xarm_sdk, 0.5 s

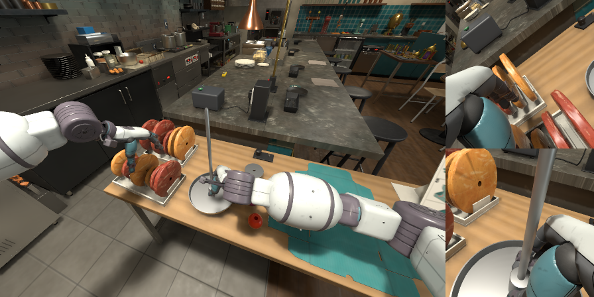R 608 91 57, 3 41 -91, 100 -8 -1, 26, tips 21 32 153, 31 78 154, 6 78 154. L 641 360 183, 1 0 -100, -94 35 -1, 119, tips 21 14 152, 30 -130 153, 6 -130 155. Base. Head 6 41. Camera 222 8 624, 75 8 -66, 10 -99 0
right.set_servo_cartesian([608.5, 90.6, 56.8, -179.6, -24.3, 85.5])
right.set_gripper_position(186)
right.move_thumb(21.3, 32.0, 152.5)
right.move_index(30.6, 78.4, 154.1)
right.move_middle(6.0, 78.5, 154.5)
left.set_servo_cartesian([640.8, 360.1, 182.7, -179.5, 0.0, -110.6])
left.set_gripper_position(850)
left.move_thumb(21.2, 13.6, 151.9)
left.move_index(29.7, -130.3, 153.3)
left.move_middle(5.8, -129.8, 154.5)
base.move(0.0, 0.0, 0.0)
head.move(5.8, 41.3)

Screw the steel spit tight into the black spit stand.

right.set_servo_cartesian([608.5, 90.7, 56.7, -179.7, -24.1, 48.6])
right.set_gripper_position(83)
right.move_thumb(24.4, 45.1, 150.5)
right.move_index(29.6, 69.6, 152.1)
right.move_middle(5.7, 73.5, 152.9)
left.set_servo_cartesian([640.7, 360.8, 182.4, -179.5, 0.0, -110.6])
left.move_thumb(21.3, 13.7, 152.1)
left.move_index(29.6, -130.3, 153.6)
left.move_middle(5.9, -130.0, 154.5)
base.move(0.0, 0.2, 0.0)
head.move(5.9, 41.2)
